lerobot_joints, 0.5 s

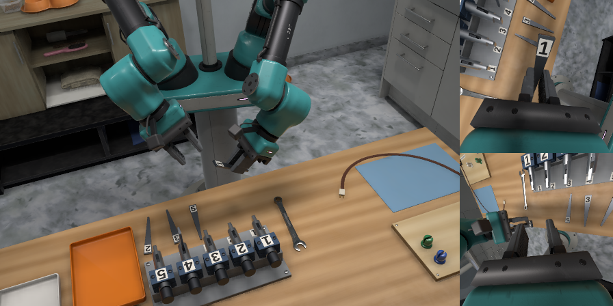R joints -15 40 80 11 48 -5, 713 -68 245, 16 51 -85, 26 -85 -46, 34. L joints -13 44 91 31 38 -78, 663 34 144, 12 -65 -75, -93 -35 15, 13. Camera 1420 -3 832, -76 2 -65, 9 99 -7
{"right_j1.pos": -15.4, "right_j2.pos": 40.3, "right_j3.pos": 79.8, "right_j4.pos": 10.6, "right_j5.pos": 48.4, "right_j6.pos": -5.1, "right_grip.pos": 37, "left_j1.pos": -12.7, "left_j2.pos": 43.9, "left_j3.pos": 90.5, "left_j4.pos": 30.6, "left_j5.pos": 37.9, "left_j6.pos": -78.1, "left_grip.pos": 13}

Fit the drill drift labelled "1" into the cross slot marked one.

{"right_j1.pos": -16.2, "right_j2.pos": 38.5, "right_j3.pos": 86.5, "right_j4.pos": 27.2, "right_j5.pos": 41.6, "right_j6.pos": -13.6, "right_grip.pos": 37, "left_j1.pos": -9.2, "left_j2.pos": 41.2, "left_j3.pos": 92.5, "left_j4.pos": 46.8, "left_j5.pos": 36.2, "left_j6.pos": -109.1, "left_grip.pos": 0}
